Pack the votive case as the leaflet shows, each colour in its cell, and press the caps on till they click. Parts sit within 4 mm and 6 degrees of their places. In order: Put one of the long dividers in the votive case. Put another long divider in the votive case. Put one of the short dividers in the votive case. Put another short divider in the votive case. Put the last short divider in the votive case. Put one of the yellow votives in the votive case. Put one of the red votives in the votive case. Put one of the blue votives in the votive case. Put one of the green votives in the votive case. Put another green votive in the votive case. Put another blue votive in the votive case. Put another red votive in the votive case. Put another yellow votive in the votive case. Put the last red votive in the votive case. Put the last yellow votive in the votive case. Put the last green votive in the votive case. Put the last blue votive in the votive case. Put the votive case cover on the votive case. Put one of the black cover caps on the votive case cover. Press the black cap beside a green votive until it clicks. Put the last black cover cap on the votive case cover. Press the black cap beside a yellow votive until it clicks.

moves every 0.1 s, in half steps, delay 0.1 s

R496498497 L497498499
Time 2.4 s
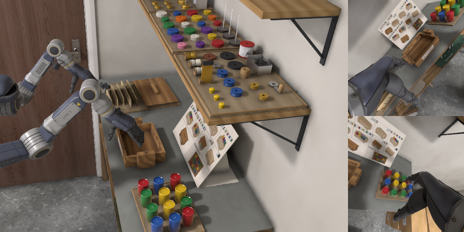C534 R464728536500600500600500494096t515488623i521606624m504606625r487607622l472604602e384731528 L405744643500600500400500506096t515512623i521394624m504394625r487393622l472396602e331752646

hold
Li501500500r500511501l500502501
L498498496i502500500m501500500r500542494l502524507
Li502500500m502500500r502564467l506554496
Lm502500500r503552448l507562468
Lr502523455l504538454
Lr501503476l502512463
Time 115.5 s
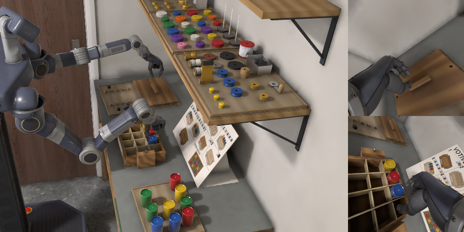C534 R487776608500600500548500588041t515509624i515586626m507544568r490540560l478540554e421775573 L486774747500600500406500467016t515468624i523437625m506438625r490460566l479461560e386736719

R495498387501506502500i500499500m500499504r500500502
R494498385501506502500m500499503r500500502l500500502
R492498386500508500500r500501503
R493500388500508500500r500500502l500500501
R493500388498506501500r500500502l501500502
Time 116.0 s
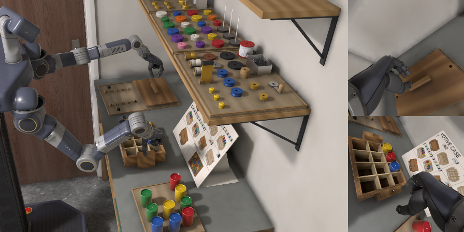C534 R487775578500600500554499584042t516507624i515586626m507543574r490540564l478539558e422777562 L486774747500600500406500467016t515468624i523437625m506438625r490460566l479461560e386736719

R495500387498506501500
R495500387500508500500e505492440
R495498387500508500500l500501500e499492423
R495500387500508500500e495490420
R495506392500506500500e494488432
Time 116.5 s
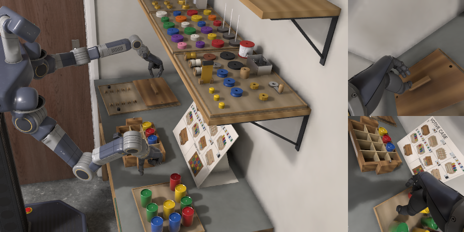C534 R486775548500600500559500580042t516507624i515586626m507543574r490540566l479539560e423775546 L486774747500600500406500467016t515468624i523437625m506438625r490460566l479461560e386736719

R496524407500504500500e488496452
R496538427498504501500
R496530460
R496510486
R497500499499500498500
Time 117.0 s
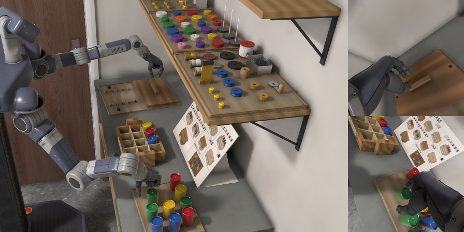C534 R485781525499600500563500578042t516507624i515586626m507543574r490540566l479539559e420775534 L486773746500600500406500467016t515468624i523437625m506438625r490460566l479461560e387736719

hold
R504496503
R521490508500496500500
R544488513500490500500
R557496517500488500500
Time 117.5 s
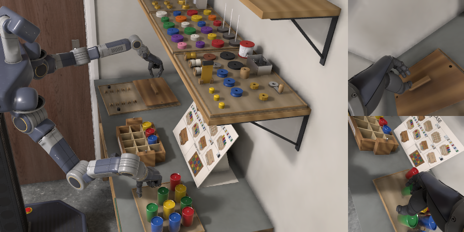C534 R487780526500600500562500579042t516507624i515586626m507543574r490540566l479539559e421773534 L486773747500600500406500467016t515468624i523437625m506438625r490460566l479461560e387736719

R557506517499490498500
R534506511499494498500
R510502502
hold
hold
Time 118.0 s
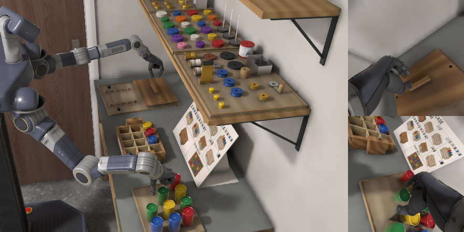C534 R498781529500600500556500583042t516507624i515586626m507543574r490540566l479539559e427767534 L486774747500600500406500467016t515468624i523437625m506438625r490460566l479461560e386736719

hold
hold
R498498501
R496498502
R496498502
hold
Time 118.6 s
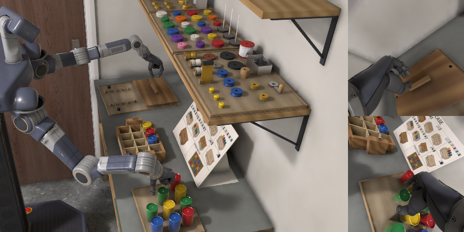C534 R498781529500600500556500583042t516507624i515586626m507543574r490540566l479539559e427767534 L486774747500600500406500467016t515468624i523437625m506438625r490460566l479461560e386736719

hold
R512500503
R526500503
R519498502
hold
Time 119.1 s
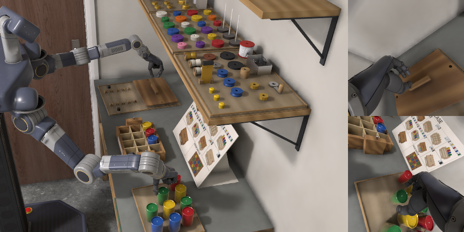C534 R501781530500600500556500583042t516507624i515586626m507543574r490540566l479539559e428765534 L486773747500600500406500467016t515468624i523437625m506438625r490460566l479461560e386736719

hold
hold
R497514499t500504500i500498500
R499530498i500497500
R499530498t499505500
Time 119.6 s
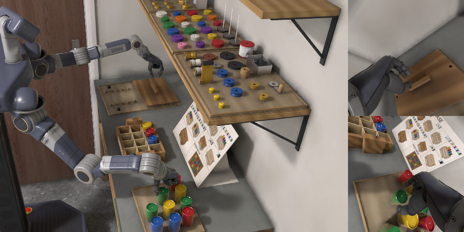C534 R502783530500600500556500583040t516509624i515585626m507543574r490540566l479539559e428765534 L486773747500600500406500467016t515468624i523437625m506438625r490460566l479461560e386736719

R497520499t499504500i499496500
R497510499t500504500
Rt500503500i500496500
Rt500503500i500495500
Rt500504500i500494500
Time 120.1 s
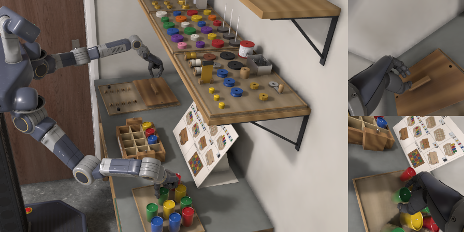C534 R502787530500600500556500583032t515515624i515579626m507543574r490540566l479539559e427767534 L486773747500600500406500467016t515468624i523437625m506438625r490460566l479461560e386736719

Rt500504500i500494500
Rt500504500i500493500
Rt500499500i500497499
Rt501506499i501492498m500500499r500500499
Rt501514498i502486497m500500497r500500497l500500497
R497492499t501519496i502483496l501500497
